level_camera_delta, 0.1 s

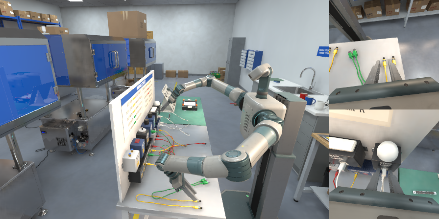R -19 600 1603, -61 79 8, 13 0 99, 30. L 158 757 725, 62 79 -3, -5 0 -100, 30. Base. Camera 1623, 0 35 94, 100 0 0

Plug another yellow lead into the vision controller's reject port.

R500500500 L509526500500499500500 B500500500
